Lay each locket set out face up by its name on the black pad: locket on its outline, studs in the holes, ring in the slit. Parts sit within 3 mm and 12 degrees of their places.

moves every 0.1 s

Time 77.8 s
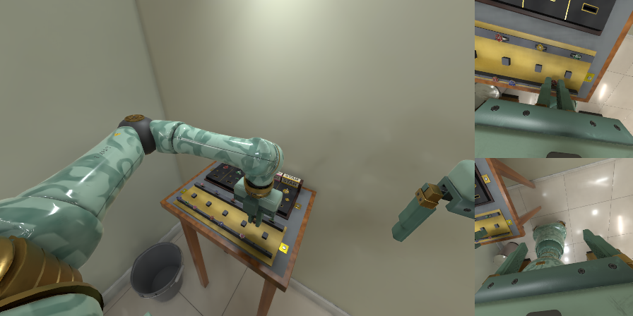C534 R574557276500600500585500447110e618515220 L512600321501600499584499446012e441541336 E532534

L480500547
L480500547
L480499547
L480499547
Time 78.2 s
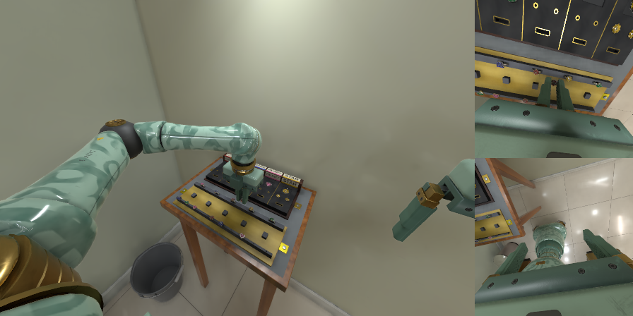C534 R574557276500600500585500447110e618515220 L504600341501600499584499446012e431543335 E532534

L480500547
L480500547
L480499547
L480499547
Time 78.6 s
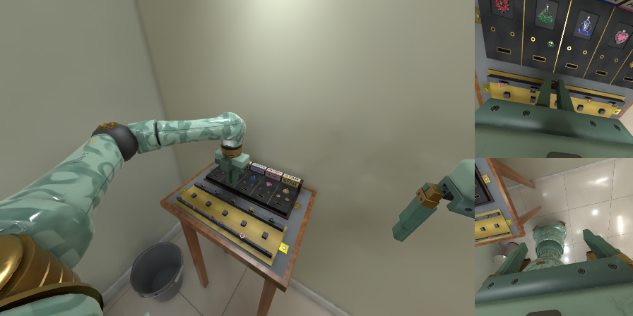C534 R574557276500600500585500447110e618515220 L495600361501600499584499446012e428544334 E532534

L480500547
L483500542
L485500537
L489502527
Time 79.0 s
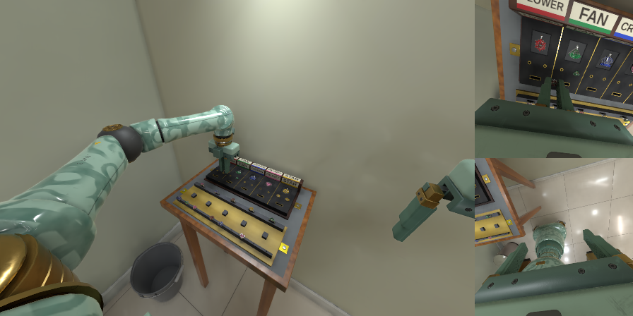C534 R574557276500600500585500447110e618515220 L488600379501600499584499446012e430546334 E532534

L493504518
L497504509
L500503503
hold
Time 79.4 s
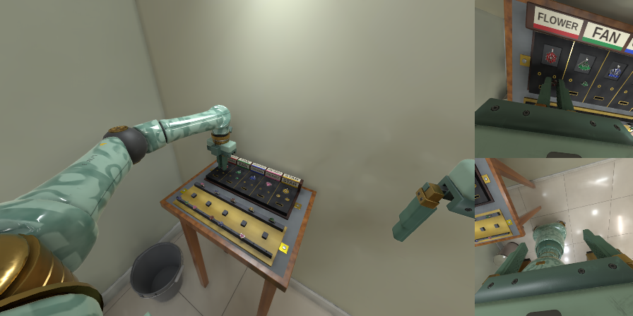C534 R574557276500600500585500447110e618515220 L486602385501600500584499446012e432547335 E532534

hold
L500499499
hold
hold
L500504499
